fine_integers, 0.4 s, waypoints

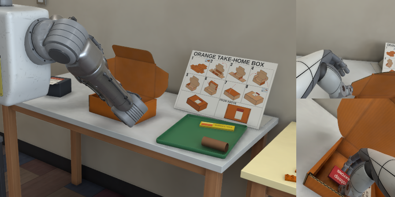R 613 41 806, -2 -1 -100, 100 -2 -2, 34, tips 14 23 134, 26 74 135, 6 74 135, -11 72 132. L 707 201 999, 11 -70 -71, -98 -19 3, 33, tips 15 -26 134, 25 -75 135, 7 -76 135, -11 -77 132. Base. Camera -714 -1077 1394, 79 54 -31, 57 -82 4
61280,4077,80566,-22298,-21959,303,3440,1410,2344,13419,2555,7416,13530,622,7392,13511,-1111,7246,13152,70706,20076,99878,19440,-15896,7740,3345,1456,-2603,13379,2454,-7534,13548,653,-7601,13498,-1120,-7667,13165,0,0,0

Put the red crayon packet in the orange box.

61256,4026,77971,-22319,-22075,129,1985,1311,3548,13114,2461,6847,13434,660,7033,13422,-1180,7107,13091,70713,20064,99874,19473,-15952,7714,3317,1435,-2588,13378,2454,-7511,13483,649,-7537,13484,-1117,-7669,13161,-6,1,-1
